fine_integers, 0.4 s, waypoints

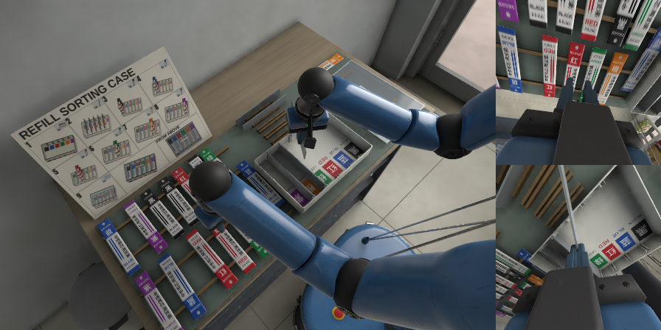R 473 -49 103, 6 -5 -100, -67 -74 -1, 2. L 473 268 107, 0 0 -100, -13 -99 0, 22. Base. Camera 246 395 830, 35 -34 -87, -76 -65 -5
47318,-4867,10293,29082,-11245,1202,193,47269,26753,10736,31333,-1973,-17,2164,0,0,0

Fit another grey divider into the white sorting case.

39818,-4872,10118,31122,-3486,960,0,47281,26750,10732,31339,-1974,-9,2164,2,2,3
